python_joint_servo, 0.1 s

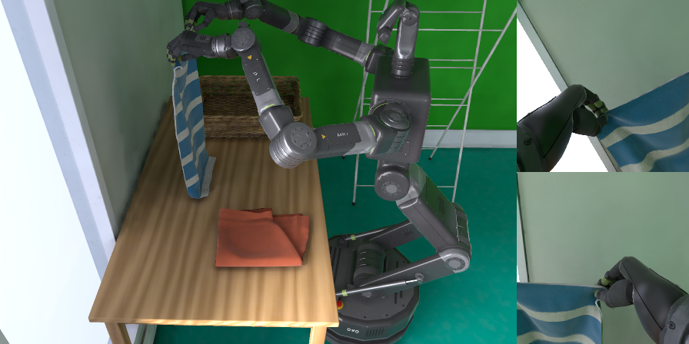R joints 105 14 -66 63 56 -43 64, 700 37 551, 45 65 -61, 83 -7 55, 0, tips 16 38 125, 22 50 126, 3 46 124, -13 47 122, -27 49 110. L joints 106 46 -64 91 43 -68 56, 643 259 552, 68 -8 -73, -73 -18 -66, 0, tips 15 -47 121, 20 -62 126, 4 -58 126, -12 -52 122, -28 -54 109. Torso joints 271. Base. Camera 99 1342 1080, 21 -75 -62, -96 -27 0
right.servo_j([1.829, 0.248, -1.157, 1.092, 0.977, -0.749, 1.111])
right.gripper.move(0.000)
right.move_thumb(0.016, 0.038, 0.125)
right.move_index(0.022, 0.050, 0.126)
right.move_middle(0.003, 0.046, 0.124)
right.move_ring(-0.013, 0.047, 0.122)
right.move_little(-0.027, 0.049, 0.110)
left.servo_j([1.846, 0.807, -1.115, 1.592, 0.752, -1.179, 0.973])
left.gripper.move(0.000)
left.move_thumb(0.015, -0.047, 0.121)
left.move_index(0.020, -0.062, 0.126)
left.move_middle(0.004, -0.058, 0.126)
left.move_ring(-0.012, -0.052, 0.122)
left.move_little(-0.028, -0.054, 0.109)
torso.move(0.271)
base.move(0.000, 0.000, 0.000)

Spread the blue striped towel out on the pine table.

right.servo_j([1.832, 0.234, -1.157, 1.067, 0.961, -0.733, 1.112])
right.move_thumb(0.019, 0.073, 0.107)
right.move_index(0.019, 0.029, 0.115)
right.move_middle(0.005, 0.040, 0.120)
left.servo_j([1.847, 0.798, -1.117, 1.576, 0.731, -1.168, 0.975])
left.move_thumb(0.019, -0.067, 0.110)
left.move_index(0.020, -0.042, 0.119)
left.move_middle(0.005, -0.049, 0.121)
